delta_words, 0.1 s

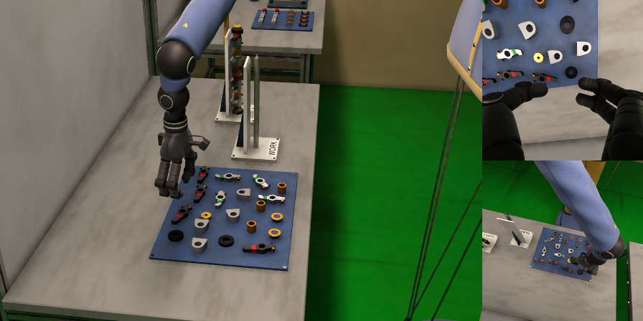R -162 878 1353, 1 100 0, -34 1 -94, 48, tips 0 -36 159, 15 35 161, -15 35 161. Base. Camera 1022, 0 51 86, 100 0 0

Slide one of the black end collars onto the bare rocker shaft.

R left 11 down 23 near 9 cw 1 open 1t500499501i500500500m500500500 B500500500
